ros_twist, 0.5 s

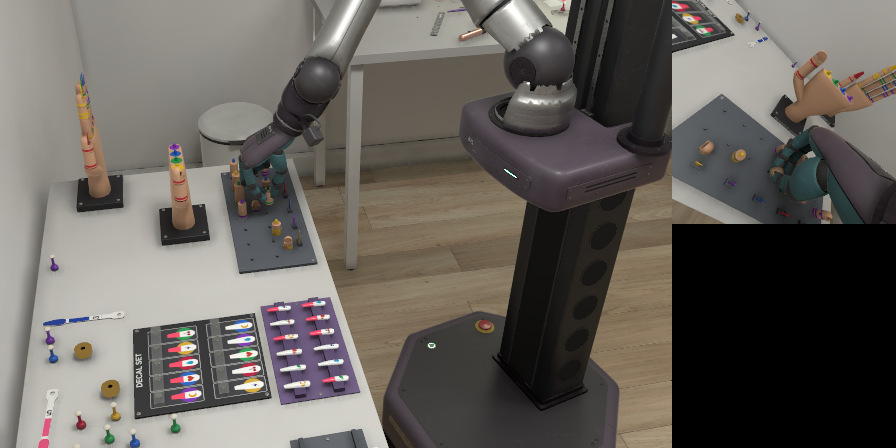R 482 -183 818, -13 -7 -99, 96 -27 -11, 4, tips 15 38 124, 23 58 125, 6 56 125, -10 43 56, -22 42 52. Base. Camera 922 966 1629, -37 -72 -58, -90 44 1

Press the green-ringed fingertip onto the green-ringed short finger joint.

twist: {linear: {x: 0.012, y: 0.025, z: -0.016}, angular: {x: 0.09, y: 0.15, z: 0.97}}
gripper: {position: 0.000}
thumb: {thumb_x: 0.000, thumb_y: 0.000, thumb_z: 0.000}
index: {index_x: 0.000, index_y: 0.000, index_z: 0.000}
middle: {middle_x: 0.000, middle_y: 0.000, middle_z: 0.000}
ring: {ring_x: 0.000, ring_y: 0.000, ring_z: 0.000}
little: {little_x: 0.000, little_y: 0.000, little_z: 0.000}
cmd_vel: {linear: {x: 0.000, y: 0.000}, angular: {z: 0.000}}
